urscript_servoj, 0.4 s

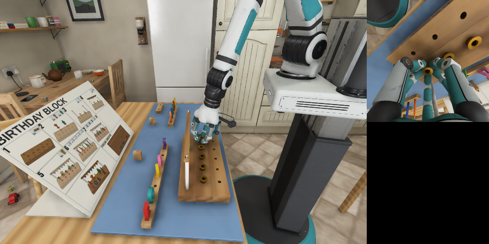R joints -39 27 132 -26 11 52, 405 253 58, 20 5 -98, 95 22 21, 22, tips 0 -20 147, 18 -6 147, 11 15 147, -11 15 147, -18 -6 147. Torso joints 766. Base. Camera 311 825 473, 25 -83 -51, -96 -27 -2
servoj([-0.6826, 0.4762, 2.2976, -0.4595, 0.1976, 0.9023])
rq_move(219)
set_thumb([0.000, -0.020, 0.147])
set_index([0.018, -0.006, 0.147])
set_middle([0.011, 0.015, 0.147])
set_ring([-0.011, 0.015, 0.147])
set_little([-0.018, -0.006, 0.147])
set_torso([0.766])
set_base([0.000, 0.000, 0.0000])

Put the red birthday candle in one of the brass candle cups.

servoj([-0.6825, 0.4580, 2.3032, -0.4345, 0.2088, 0.8767])
rq_move(207)
set_thumb([0.000, -0.023, 0.146])
set_index([0.022, -0.007, 0.146])
set_middle([0.013, 0.018, 0.146])
set_ring([-0.014, 0.018, 0.147])
set_little([-0.022, -0.007, 0.147])
